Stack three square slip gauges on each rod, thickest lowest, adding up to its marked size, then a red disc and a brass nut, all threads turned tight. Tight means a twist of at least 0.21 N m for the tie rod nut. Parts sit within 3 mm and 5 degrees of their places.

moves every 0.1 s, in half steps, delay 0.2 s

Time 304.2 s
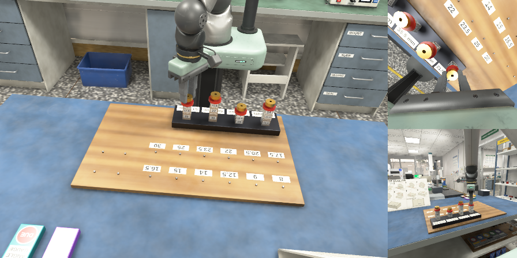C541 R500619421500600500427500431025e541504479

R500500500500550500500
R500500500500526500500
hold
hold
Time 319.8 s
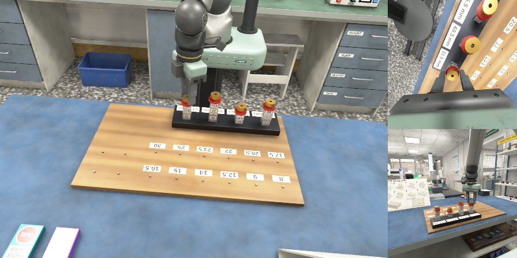C541 R500619421500600500554500416035e528501482

R500500500500396500500
R500500500500396500500
R500500500500398500500
R500500500500398500500e482500504
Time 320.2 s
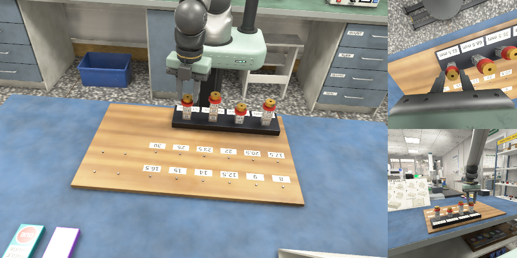C541 R500620421500600500598500480035e522499484

R500500500500396500500
R500500500501396502500
R500500500500396500500
R500500500500398500500
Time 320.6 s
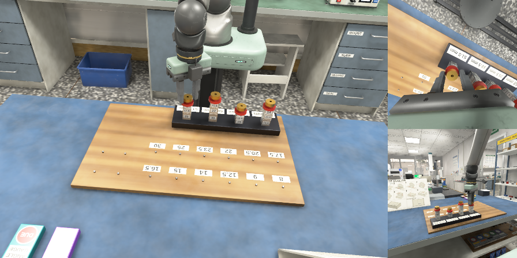C541 R500620421500600500583500555035e517499485

R500500500500398500500
R500500500500400500500
R500500500500422500500
R500500500500450500500
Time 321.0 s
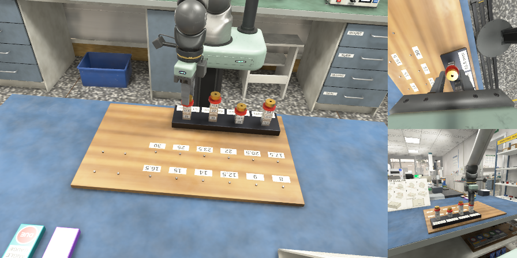C541 R500619421500600500519500598035e511499486

R500500500500476500500
hold
hold
R500500500500500500465
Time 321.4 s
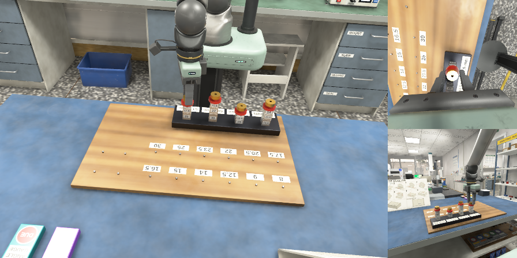C541 R500619421500600500487500599035e508499487

hold
hold
hold
hold
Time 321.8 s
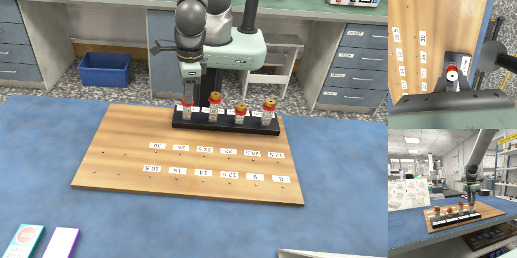C541 R500619421500600500486500599025e508499487

hold
R500500500500518500500
R500500500500542500500
R500500500500570500500
R500500500500594500500
R500500500500604500500
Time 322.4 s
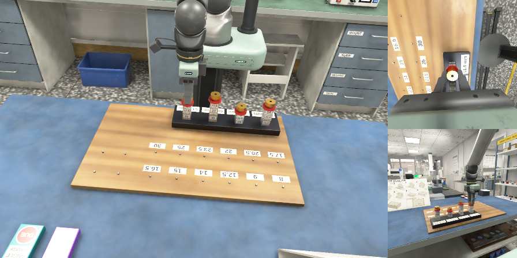C541 R500619421500600500509500600025e509499487

R500502500500606500500
R500500500500606500500
R500500500500608500500
R500500500500608500500
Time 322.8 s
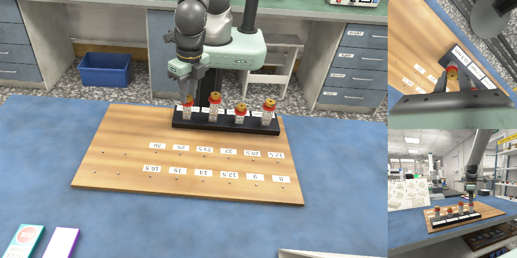C541 R500619421500600500577500564025e514499486

R500500500500606500500
R500500500500606500500
R500500500500606500500e535504491
R500500500500606500500
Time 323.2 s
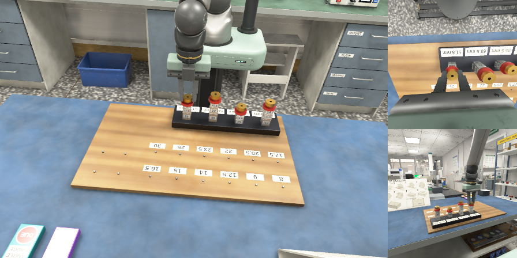C541 R500620421500600500599500487025e520499484

R500500500500608500500
R500500500500608500500
R500500500500606500500
R500500500500606500500
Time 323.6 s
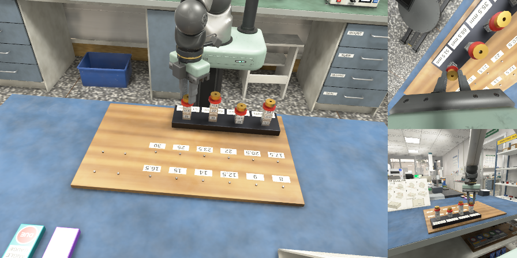C541 R500620421500600500558500419025e527500483

R500500500500606500500
R500500500500606500500
R500500500500602500500
R500500500500580500500
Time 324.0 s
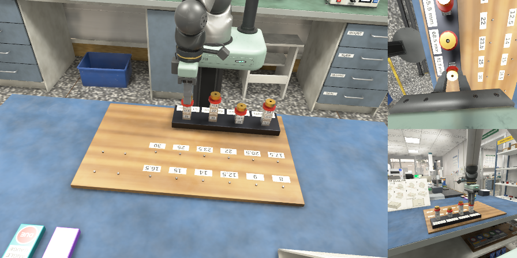C541 R500620421500600500481500402025e534502481

R500500500500554500500
R500500500500530500500
hold
hold
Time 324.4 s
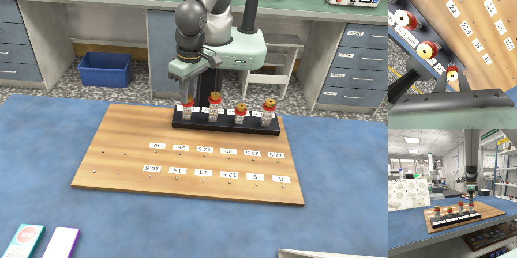C541 R500620421500600500435500424026e539504479

R500500500500526500500
R500500500500544500500
R500500500500532500500
hold
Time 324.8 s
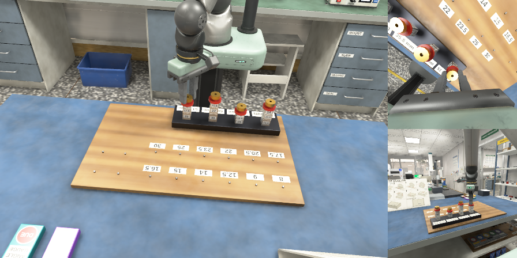C541 R500620421500600500425500434027e540504479

hold
R499500503500502500515
hold
hold
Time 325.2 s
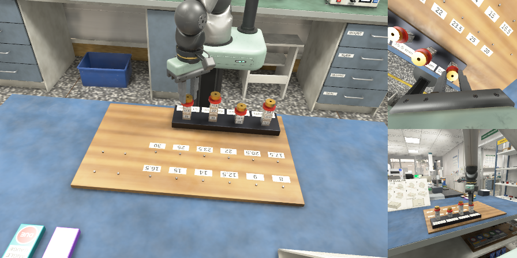C541 R500620421500600500419500441027e542505479

hold
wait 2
R500486500
R500464500
R502436499
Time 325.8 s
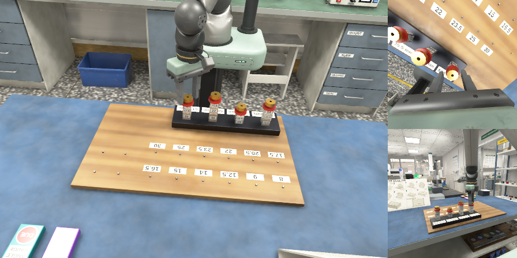C541 R500620421500600500419500441042e542505479

R502416499
R500416500
R498430501
R500452500e504490518
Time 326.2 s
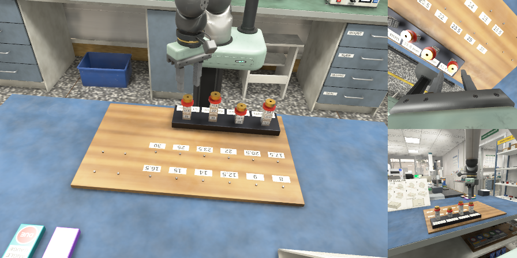C541 R500607421500600500419500441042e541500486

R500472500e506496508
R500488500e502500504
Re498500501
hold
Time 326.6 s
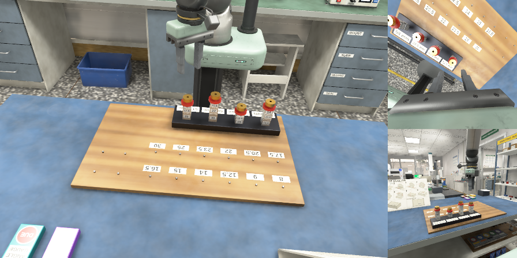C541 R500595421500600500419500441042e541497491

hold
hold
hold
hold
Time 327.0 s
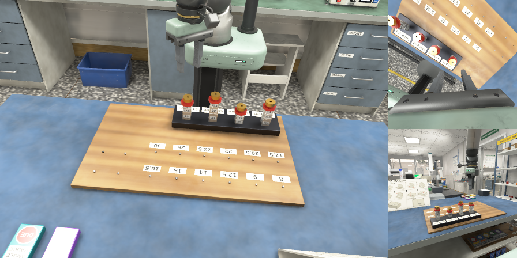C541 R500595421500600500419500441042e541497492

hold
hold
hold
hold
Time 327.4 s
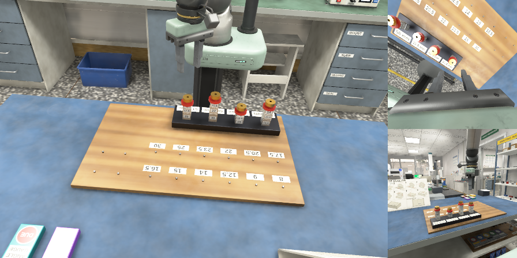C541 R500595421500600500419500441042e541497492

done
